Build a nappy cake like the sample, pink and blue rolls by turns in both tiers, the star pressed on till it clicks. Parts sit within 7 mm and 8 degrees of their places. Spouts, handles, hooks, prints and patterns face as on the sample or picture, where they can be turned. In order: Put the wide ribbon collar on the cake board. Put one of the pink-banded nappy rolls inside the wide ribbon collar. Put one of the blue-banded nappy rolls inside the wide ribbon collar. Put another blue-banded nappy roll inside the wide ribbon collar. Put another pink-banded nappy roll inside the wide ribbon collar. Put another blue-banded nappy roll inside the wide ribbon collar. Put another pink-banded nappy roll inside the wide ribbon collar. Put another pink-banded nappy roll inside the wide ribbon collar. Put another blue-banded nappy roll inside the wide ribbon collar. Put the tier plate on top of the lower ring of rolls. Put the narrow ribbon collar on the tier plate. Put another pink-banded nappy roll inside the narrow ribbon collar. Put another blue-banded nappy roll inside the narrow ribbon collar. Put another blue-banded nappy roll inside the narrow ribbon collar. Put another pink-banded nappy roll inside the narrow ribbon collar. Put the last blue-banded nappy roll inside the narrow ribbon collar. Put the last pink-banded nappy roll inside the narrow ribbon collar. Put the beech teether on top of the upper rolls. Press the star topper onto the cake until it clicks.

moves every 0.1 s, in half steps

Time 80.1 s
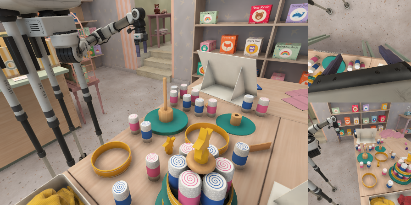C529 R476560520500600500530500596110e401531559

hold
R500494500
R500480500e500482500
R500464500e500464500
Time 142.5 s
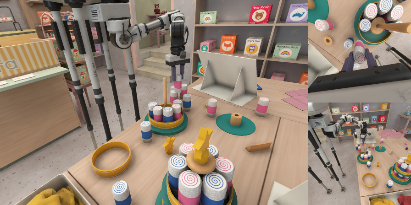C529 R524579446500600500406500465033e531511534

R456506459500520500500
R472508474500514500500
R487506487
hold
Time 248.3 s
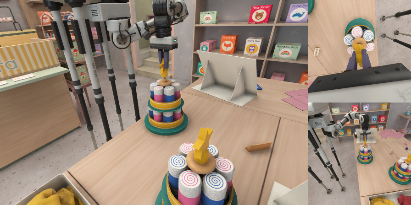C529 R508556427499600500421500561014e535502513

hold
hold
hold
R499502499
R499504499
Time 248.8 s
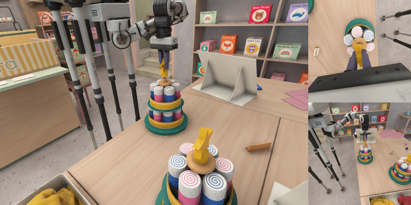C529 R508556427499600500421500561014e535502513

R500508500
R500510500
R500512500
R500512500
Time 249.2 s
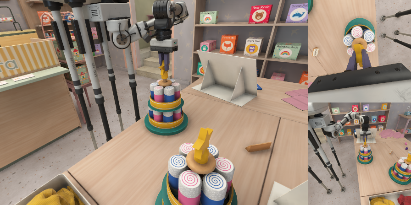C529 R508559427499600500421500561014e535503513

R500512500
R500510500
R500510500
R500512500
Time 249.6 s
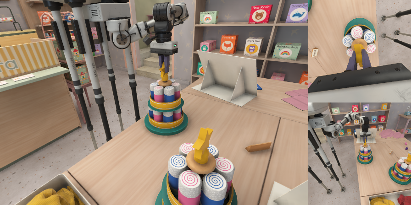C529 R508561427499600500421500561014e535504513

R500512500
R500510500
R500510500
R500514500
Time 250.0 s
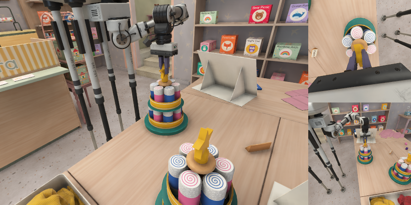C529 R508562427500600499421500561014e536504513

R500518500
R500522500
R500526500
R500530500
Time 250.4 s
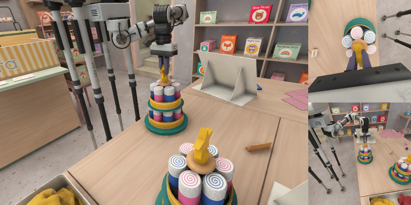C529 R508562427500600500421500561014e536505512

R501502499
hold
hold
hold
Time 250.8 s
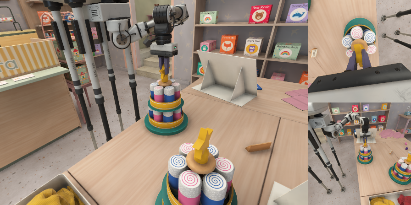C529 R508562427499600500421500561014e536505512

hold
hold
R500502500
R500500500
hold
hold
R500498500
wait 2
R500498500500498500531
hold
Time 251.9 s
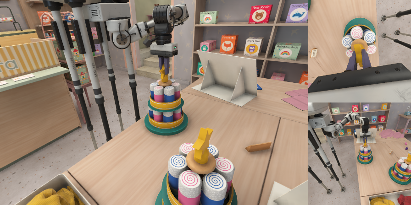C529 R508562427499600500421500561014e536504513

hold
hold
hold
hold
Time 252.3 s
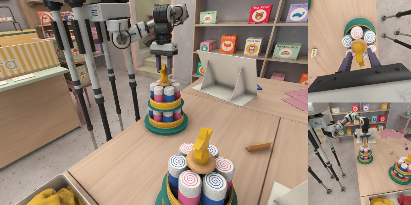C529 R508562427499600500421500561045e535504513

R500490500
R500472500
R500446500
R501426501
